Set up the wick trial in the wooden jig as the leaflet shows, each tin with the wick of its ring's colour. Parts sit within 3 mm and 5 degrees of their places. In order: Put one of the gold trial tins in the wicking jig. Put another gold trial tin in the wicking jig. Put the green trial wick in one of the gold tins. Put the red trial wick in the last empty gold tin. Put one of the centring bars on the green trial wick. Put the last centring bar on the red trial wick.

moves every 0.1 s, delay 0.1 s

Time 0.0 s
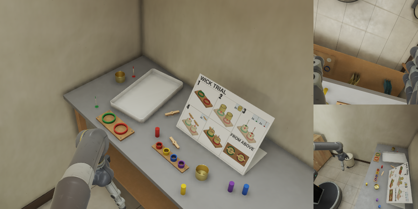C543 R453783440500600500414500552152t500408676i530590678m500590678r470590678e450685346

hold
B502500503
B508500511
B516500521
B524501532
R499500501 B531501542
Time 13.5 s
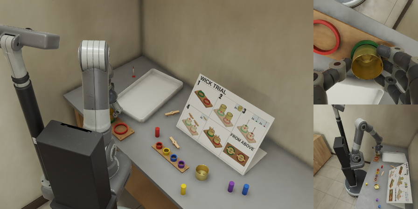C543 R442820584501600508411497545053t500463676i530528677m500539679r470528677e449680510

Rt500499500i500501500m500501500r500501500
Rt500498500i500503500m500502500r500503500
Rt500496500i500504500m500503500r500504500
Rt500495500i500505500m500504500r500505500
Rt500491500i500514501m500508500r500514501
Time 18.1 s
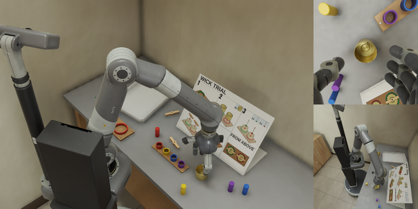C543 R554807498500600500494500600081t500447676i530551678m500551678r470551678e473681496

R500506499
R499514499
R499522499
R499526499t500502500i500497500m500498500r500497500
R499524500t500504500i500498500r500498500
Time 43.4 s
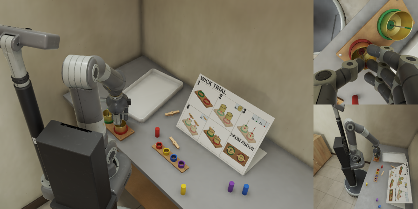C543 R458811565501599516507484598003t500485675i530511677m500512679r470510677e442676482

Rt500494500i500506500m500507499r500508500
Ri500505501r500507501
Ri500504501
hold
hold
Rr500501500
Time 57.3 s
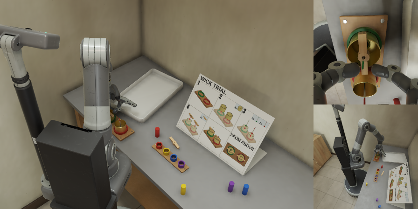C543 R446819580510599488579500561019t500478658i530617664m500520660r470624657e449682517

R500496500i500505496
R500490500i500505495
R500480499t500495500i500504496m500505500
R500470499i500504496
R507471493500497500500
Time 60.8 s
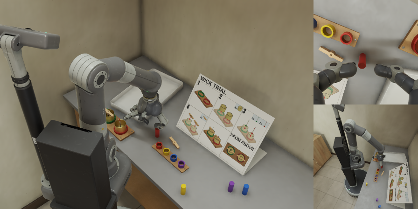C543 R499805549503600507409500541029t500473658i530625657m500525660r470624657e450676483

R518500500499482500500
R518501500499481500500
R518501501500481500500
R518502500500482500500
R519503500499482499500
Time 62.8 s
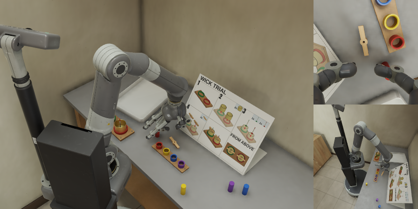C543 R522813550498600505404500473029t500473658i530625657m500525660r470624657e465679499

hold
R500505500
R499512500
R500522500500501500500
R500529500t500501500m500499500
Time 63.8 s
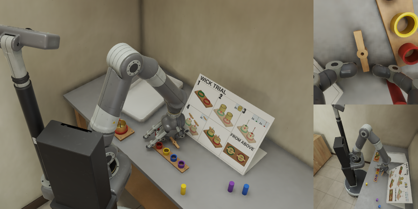C543 R522831550498600505403499474023t500474657i530622659m500521659r470624658e477685508

R500503500i500505496r500501499e503500500
Ri500504496
Rt500501500i500502498m500500501
Rt500505500m500495500
Rt500506500m500495500
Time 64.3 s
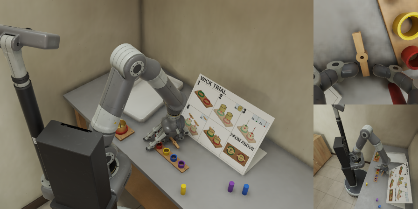C543 R522833550498600505403500474023t500476658i530625657m500522660r470623659e478685508

Rm500495500
Rt500504500m500495500
Rt500503500m500495500
Rt500503500m500495500
Rt500499499m500499499
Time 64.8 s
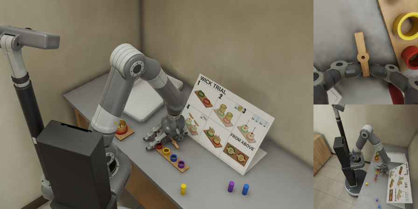C543 R522833550498600505403500474010t500482659i530625657m500515660r470623659e478685508

Rt500501498i500497502m500496498r500500499
Rt500503497i500493506m500493496r500496503
Rt500505497i500493506m500491495r500492506
Ri500492506r500493506
Rt500506498i500492506m500492496r500495504
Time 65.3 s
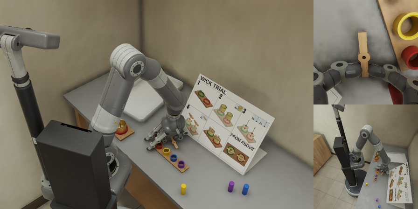C543 R522833550498600505403499474008t500482657i530619662m500513659r470614666e478685508

Ri500492506r500496503
R500501500500501499500i500492505r500495503
Ri500492505r500495503
hold
Ri500492505m500491496r500493504
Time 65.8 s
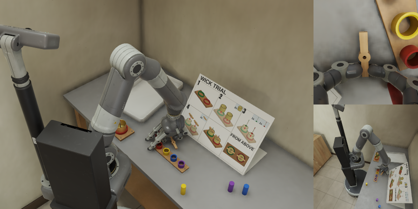C543 R521832550497600505403499475007t500483657i530614665m500513659r470611668e478685508

R501498500i500492505r500492505
R501492500
R500483500i500492505r500492505
R498473501500499499500i500492505
R493464502500496500500i500492504
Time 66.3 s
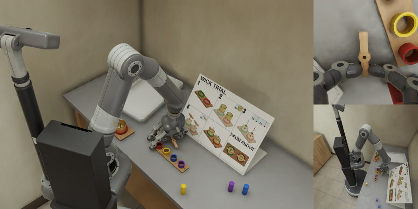C543 R521827550498600505403500475007t500483657i530605670m500513660r470602673e473682504

R486458504500494500500i500492504
R478461506500493500500i500493504
R471469509500492500500
R468476510499492500500
R461482512499491501500
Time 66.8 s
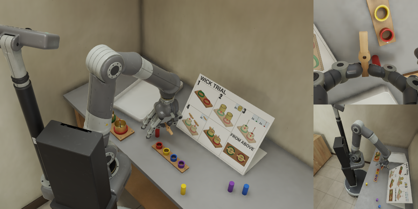C543 R510807553499600505407501463007t500483657i530596676m500513660r470600674e455677493

R455487513500491501500
R452493514500491501500
R451497515500490501500e482500494
R451500515500490501500
R449501515500490501500
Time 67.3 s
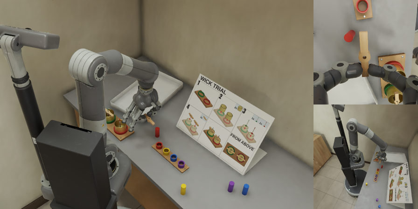C543 R486802560498600504415500447007t500483657i530595677m500513660r470600674e444676488

R449501514500490501500
R453503514500491501500
R458504513500493501500
R465505510500495501500
R476507507
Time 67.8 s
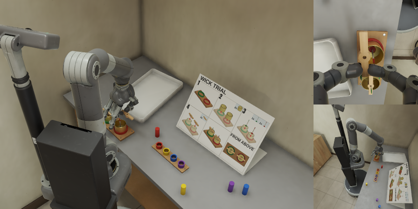C543 R459804567497600503425500434007t500483657i530595677m500513660r470600674e442677488

R486508505
R494505503
hold
hold
hold
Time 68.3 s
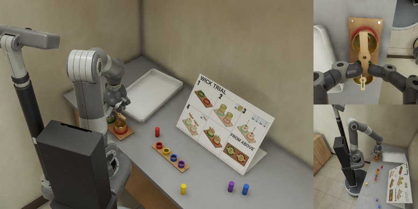C543 R454806569497600503425500433007t500483657i530595677m500513660r470600674e444677490

R501505501501504500500
R501510502500508500500
R500511501500506500500
R500510501
R499509500
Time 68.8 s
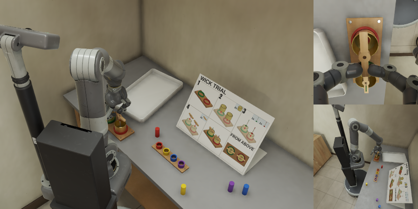C543 R454810570497600504420500440007t500483657i530595677m500513660r470600674e447677493

R500509500
R500508500
R500508499
R500509500
R500509500
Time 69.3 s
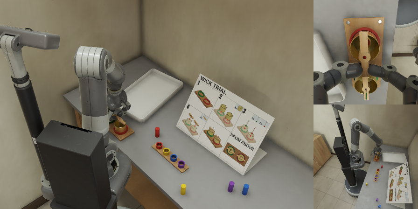C543 R454815570497600504420500440007t500483657i530595677m500513660r470600674e450677497

R500508500
R500508499t500504498m500493496
Rt500501500m500497499
R500501500t500499500m500501500
Rt500498500m500502500
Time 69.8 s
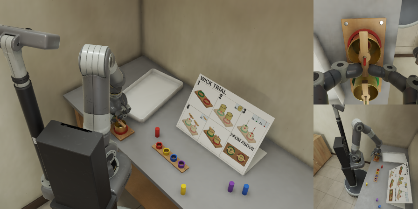C543 R454819570497600504420500440008t500482658i530595677m500513660r470600674e452678499

Rt500497500m500503500
Rt500495500m500504500
hold
Rt500498500i500512493m500504500r500510494
Ri500517491r500517489
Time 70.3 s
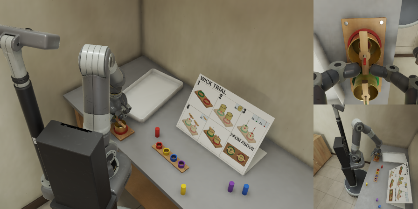C543 R454819570497600504420500440017t500477658i530595677m500518660r470600674e452678499

Ri500517490r500518488
Ri500516489r500514489
Ri500512491r500507494
Ri500511491r500505496
Ri500507494r500505496
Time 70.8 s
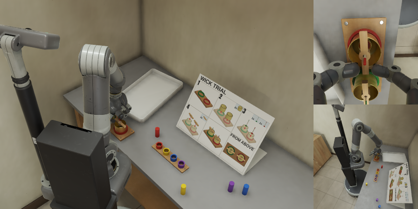C543 R454819570497600504420500440020t500477658i530619662m500520660r470618663e452678499

hold
R500499500r500505496
R500494500i500501499
R500487500t500496500m500504500
R500476500t500488500m500513500
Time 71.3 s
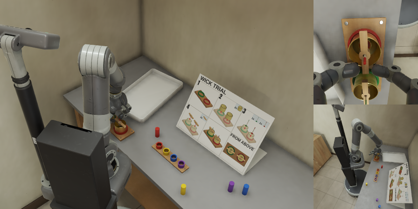C543 R454817570497600504420500439020t500477658i530624657m500520660r470623658e450677497

R500468500t500487501r500502498
R500463500498500499500t500490500
R500464500496500498500
R500471501496500498500r500503497
R500480501
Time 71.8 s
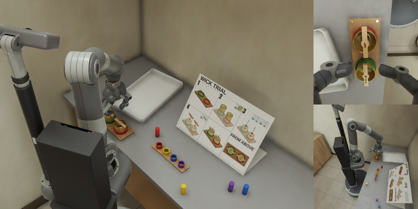C543 R454799570499600502420500439044t500465658i530624657m500533660r470623659e441677486

R500489501
hold
hold
hold
hold
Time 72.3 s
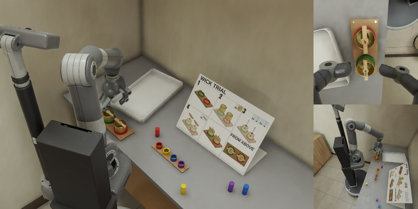C543 R454795570499600500420500439046t500464658i530624657m500533660r470623659e440677485

hold
hold
hold
hold
hold
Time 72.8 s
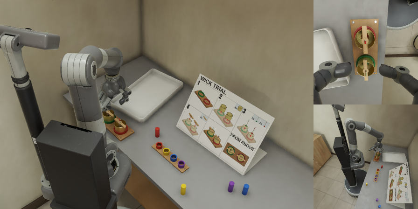C543 R454795570499600500420500439046t500464658i530624657m500533660r470623659e440677485

hold
hold
hold
hold
hold
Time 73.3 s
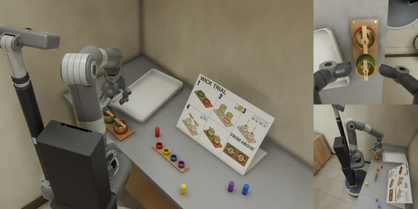C543 R454795570499600500420500440046t500464658i530624657m500533660r470623659e440677485

done
